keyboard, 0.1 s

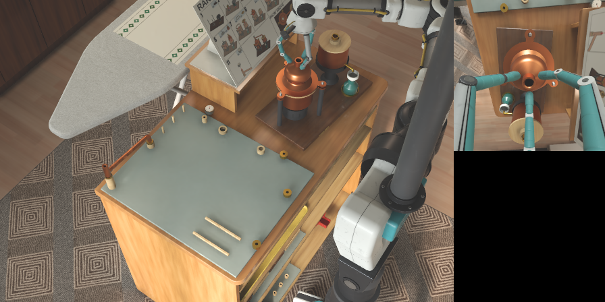R 163 1358 1299, 0 100 1, -34 -1 94, 37, tips 0 -25 199, 22 12 199, -22 13 199. Base. Camera 1615, -3 81 58, 100 4 0

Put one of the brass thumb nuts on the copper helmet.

> a1 r15 s5 q2
